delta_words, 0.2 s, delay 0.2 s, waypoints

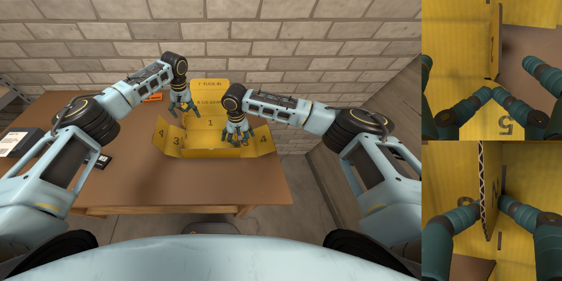R 121 503 354, 21 98 -5, -98 21 -5, 0, tips 19 -3 130, 19 12 132, -19 66 131, -19 -66 131. L -122 462 479, 0 100 0, -100 0 -2, 87, tips 19 37 131, 19 -66 131, -19 -6 130, -19 7 130. Base. Head 0 55. Camera 1403, 0 82 57, 100 0 0

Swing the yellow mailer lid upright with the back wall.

R right 1 down 8 away 1 tipnear 1 tipright 2t500510495i500486494m500499500r500500499 L right 2 up 9 near 34 tipaway 0 close 1t500500500i500500500m500502499r500496499 B500500500 E499500
